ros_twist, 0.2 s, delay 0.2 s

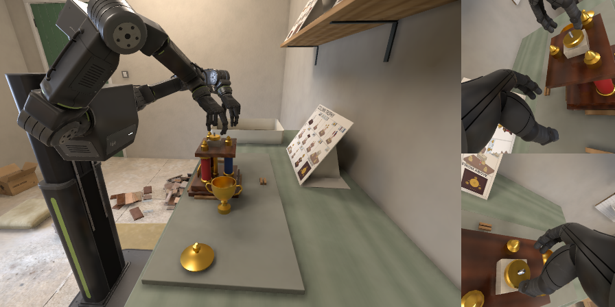R 469 9 240, -1 -1 -100, 81 -58 0, 54, tips 13 6 105, 20 72 106, 6 73 105, -8 34 55, -18 33 49. L 504 172 228, 1 0 -100, -57 82 -1, 58, tips 13 -4 105, 20 -74 105, 5 -74 105, -8 -34 55, -18 -33 50. Base. Camera 567 -709 440, -6 93 -37, 100 6 0

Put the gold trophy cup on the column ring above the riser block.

right_twist: {linear: {x: 0.058, y: -0.066, z: 0.025}, angular: {x: 0.03, y: 0.02, z: 0.71}}
right_gripper: {position: 0.054}
right_thumb: {thumb_x: 0.000, thumb_y: 0.000, thumb_z: 0.000}
right_index: {index_x: 0.000, index_y: 0.000, index_z: 0.000}
right_middle: {middle_x: 0.000, middle_y: 0.000, middle_z: 0.000}
right_ring: {ring_x: 0.000, ring_y: 0.000, ring_z: 0.000}
right_little: {little_x: 0.000, little_y: 0.000, little_z: 0.000}
left_twist: {linear: {x: 0.000, y: 0.000, z: 0.000}, angular: {x: 0.00, y: 0.00, z: 0.00}}
left_gripper: {position: 0.058}
left_thumb: {thumb_x: 0.000, thumb_y: 0.000, thumb_z: 0.000}
left_index: {index_x: 0.000, index_y: 0.000, index_z: 0.000}
left_middle: {middle_x: 0.000, middle_y: 0.000, middle_z: 0.000}
left_ring: {ring_x: 0.000, ring_y: 0.000, ring_z: 0.000}
left_little: {little_x: 0.000, little_y: 0.000, little_z: 0.000}
cmd_vel: {linear: {x: 0.000, y: 0.000}, angular: {z: 0.00}}
